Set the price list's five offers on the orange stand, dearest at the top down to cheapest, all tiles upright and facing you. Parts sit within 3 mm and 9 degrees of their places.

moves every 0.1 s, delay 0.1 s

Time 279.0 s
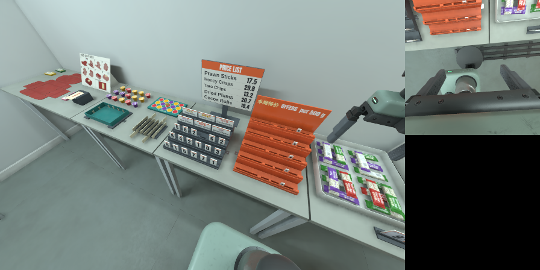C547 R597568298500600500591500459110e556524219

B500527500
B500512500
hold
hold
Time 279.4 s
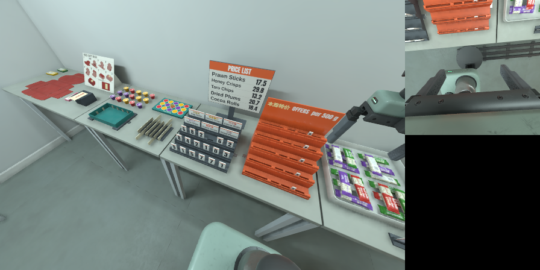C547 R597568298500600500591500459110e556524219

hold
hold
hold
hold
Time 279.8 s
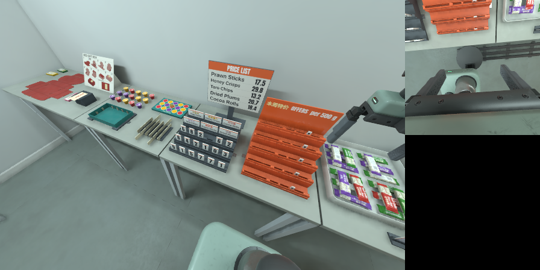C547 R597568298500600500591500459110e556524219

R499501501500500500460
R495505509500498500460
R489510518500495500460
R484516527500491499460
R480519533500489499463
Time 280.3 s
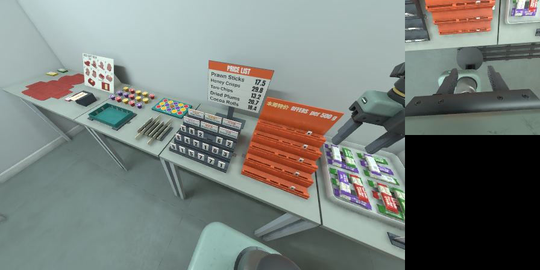C547 R594571303500600500593500464045e556524223

R478521538500487500500
R477523540501486500500
R476523539501485499500
R476522539501484499500
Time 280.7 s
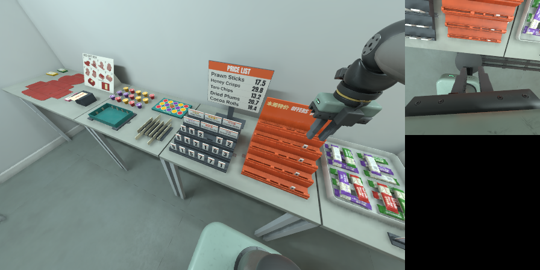C547 R584580320501600500599499483022e554522236

R476523540501484499500
R477523540501483499500
R477522539501483499500
R477523540501483499500
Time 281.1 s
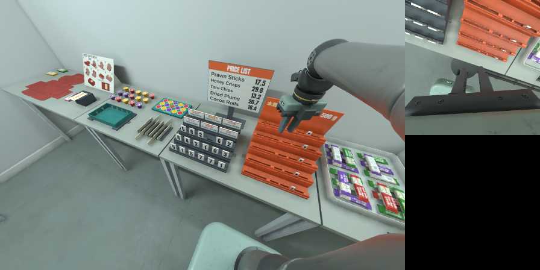C547 R573590337503600501600497509022e550523251

R476523540501482499500
R477522539501482499500
R476523539501482500500
R477523539500482499500
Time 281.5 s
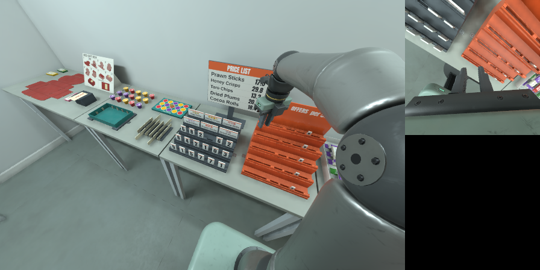C547 R562602357503600503592496539022e545527268

R477523540501483499500e487515537
R476523540501483499500
R476522539501483499500
R477523539501483499500
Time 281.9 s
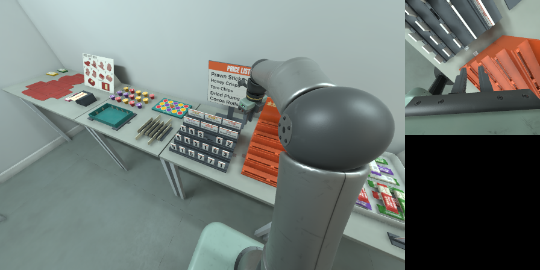C547 R552611373504600504580494559022e540535284

R477523539501483500500
R476523540501484500500
R477523540501485499500
R476523539501485499500
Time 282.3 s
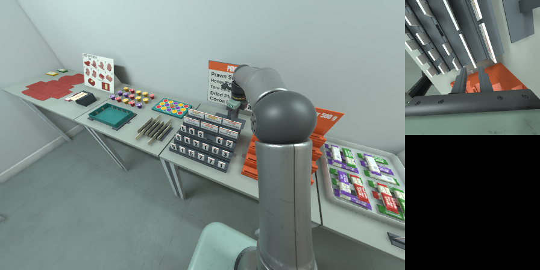C547 R542621390503600505563494577022e536547300

R476523540501486499500
R477523539501487500500
R480524532500490500500
R486523523500493500500
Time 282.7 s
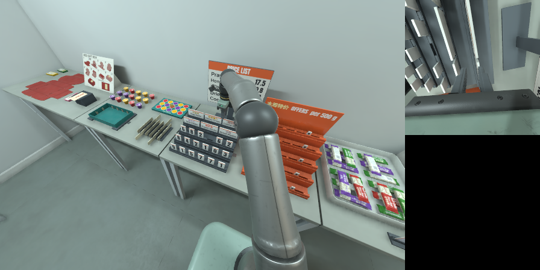C547 R530633408503600506544493589022e534564315

R493519513501496500500
R498513504
R500506500
R500502500
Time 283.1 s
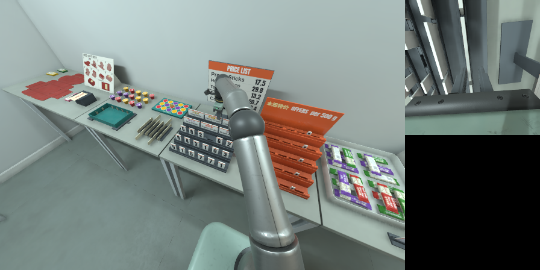C547 R528639411503600507541492591022e534569318

hold
hold
R498497495
R496495491
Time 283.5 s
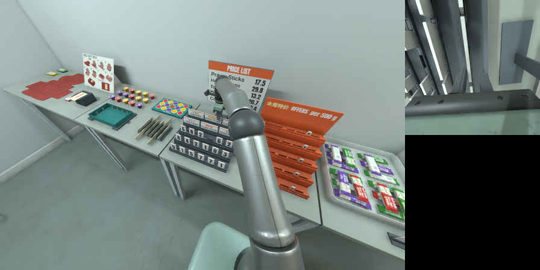C547 R529639411503600507541492591022e533568317

R497495493
hold
hold
R500500500500500500478
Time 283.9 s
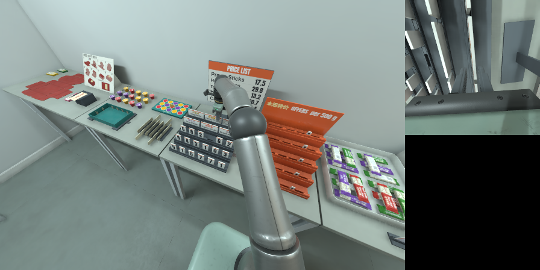C547 R527637409503600507541492591022e533566316

hold
hold
hold
R500499500
R500491500
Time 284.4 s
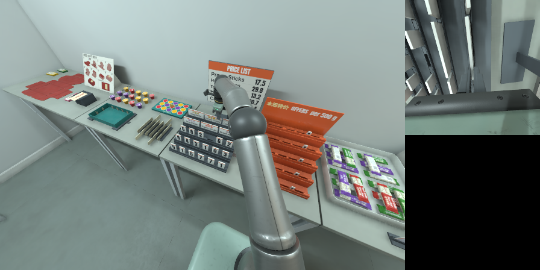C547 R528637409503600507541492591005e533566316

R500479500
R501467500
R504460498e501495498
R511456495
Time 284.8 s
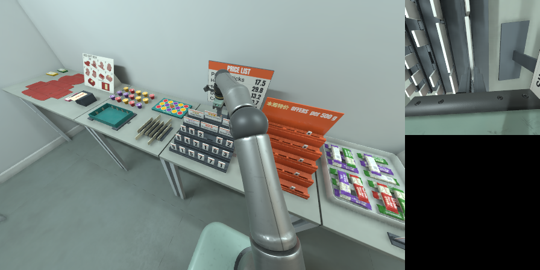C547 R528627409503600507541492591005e534564314

R519457492
R532469486
R541482482
R546490480
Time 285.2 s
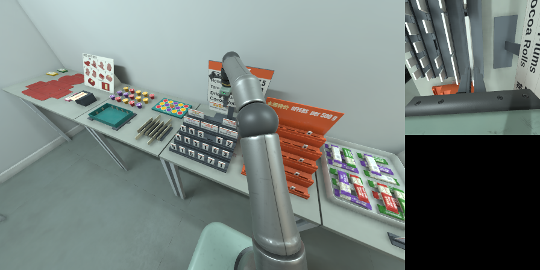C547 R539611404503600507541492591005e540555308

R547495480
R547497479
R547497479
R547497480
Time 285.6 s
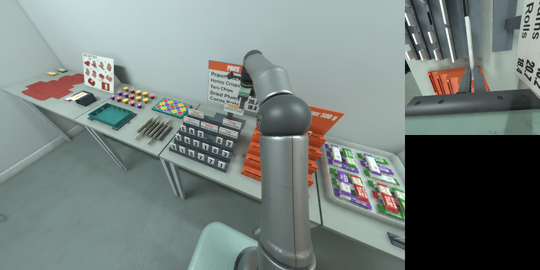C547 R560609395503600507541492591005e548546300

R547496480e513489487
R547496480
R547496479
R547497479
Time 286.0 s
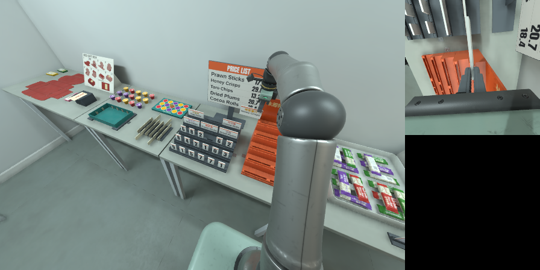C547 R580607387503600507541492591005e555542295

R545497480
R539500483
R532504486
R519507492
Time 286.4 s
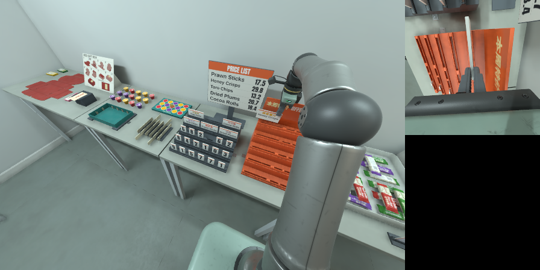C547 R599607378503600507541492591005e561540292

R508508497
R502506499
hold
hold
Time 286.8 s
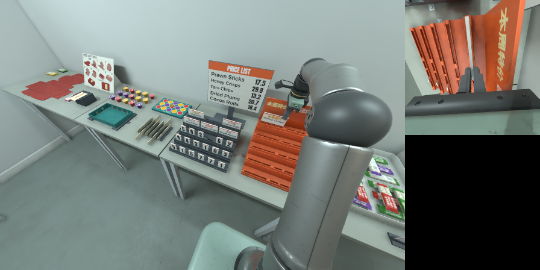C547 R603610377503600507541492591005e562541291

hold
R500504501
R501509501
R501513500
R500513500
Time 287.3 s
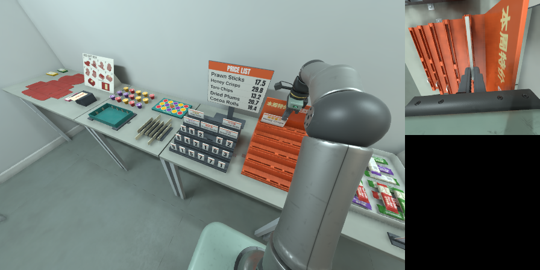C547 R603612377503600507541492591005e562541292

R500508500
hold
R500500500
hold
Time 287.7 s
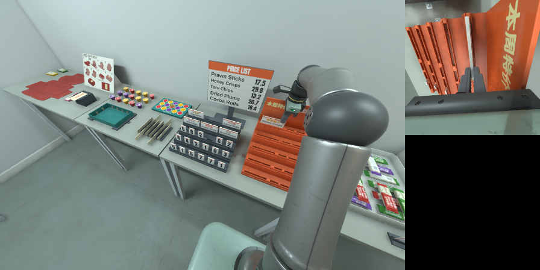C547 R603615377503600507541492591005e562541292

R500500500500500500517
R500500500
hold
hold
R499498500
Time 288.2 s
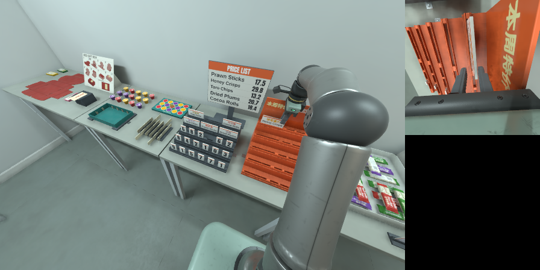C547 R603615377503600507541492591022e562541292

R498489500
R493481501
R477483503499500500500
R461491505
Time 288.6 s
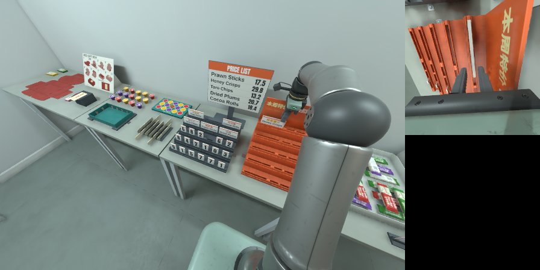C547 R598609378503600507541493591022e560540291

R452500506
R450508505499500500500e478498499
R449512506499500501500e478500502
R449514507499500501500
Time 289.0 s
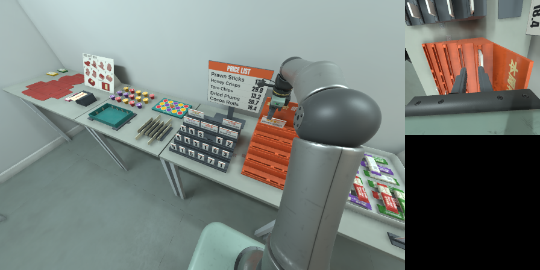C547 R579611380503600506541494591022e552539291

R450515506499500501500
R450516506
R451517506499500500500
R451517506498500501500
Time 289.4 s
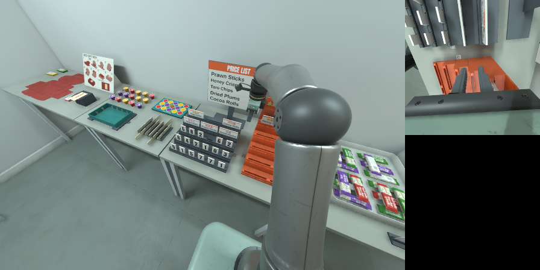C547 R555618383502600504541495591022e544540292

R451518506
R451518506
R451518506499499500500
R452519506499500501500
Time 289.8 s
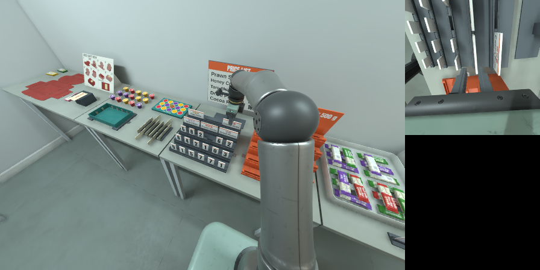C547 R535625385501600503541497591022e536544297

R452520505499500501500
R452520505e476516511
R453523506499500500500e476518512
R455524506e479519513
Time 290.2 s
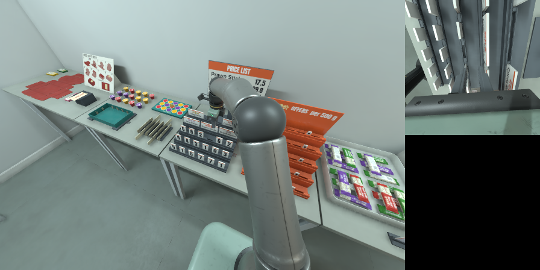C547 R514634387501600501541499591022e527551302

R465524505500500501500e483517511
R474523503500500501500
R487519502
R496514501
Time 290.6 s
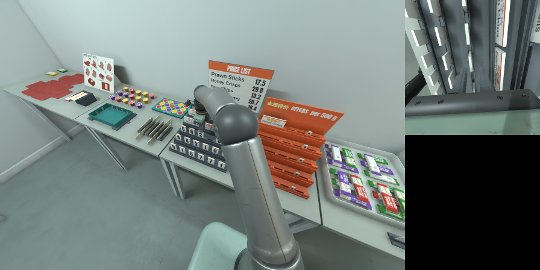C547 R500645389500600500541500591022e521558306

R500507500
hold
hold
hold
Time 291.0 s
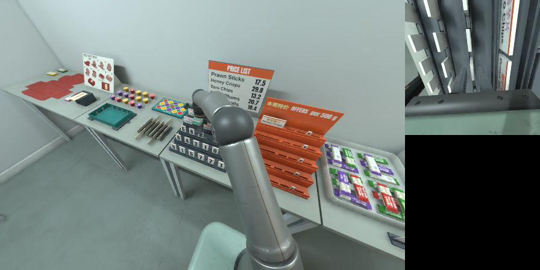C547 R500647389500600500541500591022e520558306

hold
hold
hold
R500500500500500500478
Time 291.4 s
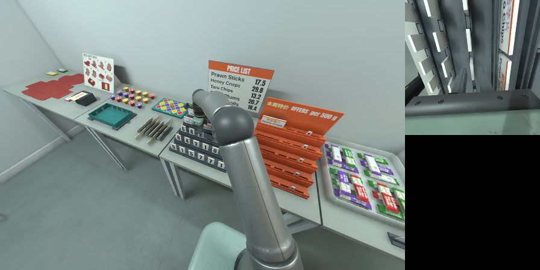C547 R500647389500600500541500591022e520558306

hold
hold
hold
hold
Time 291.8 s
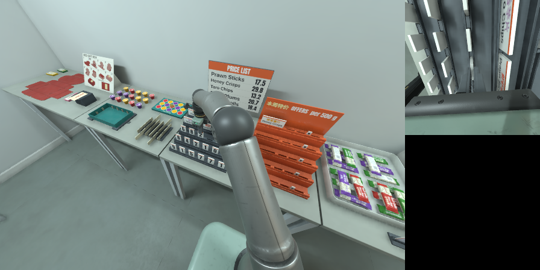C547 R500647389500600500541500591005e520558306

R500492500
R501481500
R508471498
R518466497
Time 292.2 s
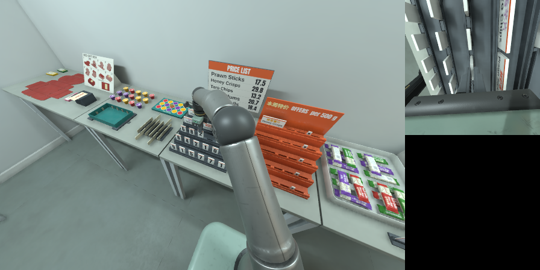C547 R500642389500600500541500591005e522555304

R532468495
R543474494
R548479493501500499500
R549481492
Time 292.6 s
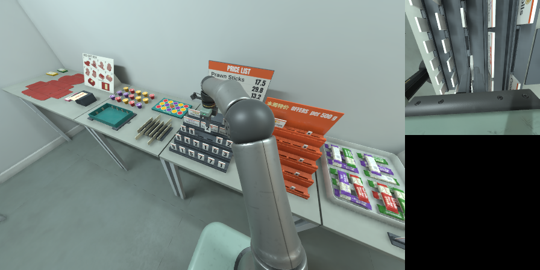C547 R516629387500600501541499591005e531547299

R549481492
R550481492501500500500
R550482492e516488487
R550481492501500499500
